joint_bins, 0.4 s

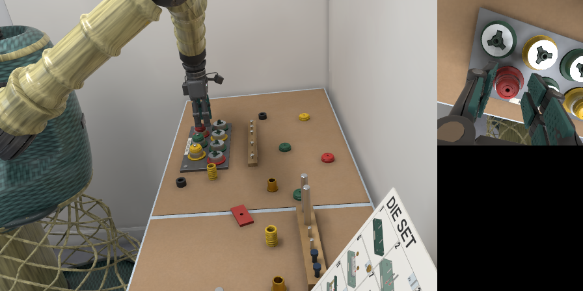R joints 125 13 54 118 -66 -54 100, 562 83 74, 0 0 -100, -24 -97 0, 45. Torso joints 533. Base. Camera 447 -1187 676, 10 87 -49, 97 -19 -13

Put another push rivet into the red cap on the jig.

117 135 126 94 134 113 86 64 128 128 128 128
